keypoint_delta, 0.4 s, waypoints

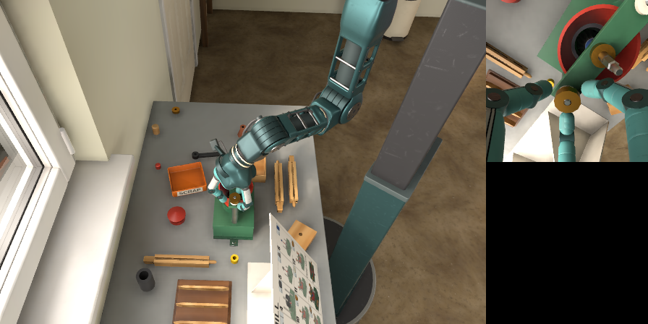R 0 851 574, 0 100 0, 100 0 9, 38, tips 0 -28 152, 24 14 152, -23 14 152. Base. Camera 1042, 2 78 63, 100 -3 0

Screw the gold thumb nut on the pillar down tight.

R499500499507501502496500501t500504500i498499500m503499500 B500500500
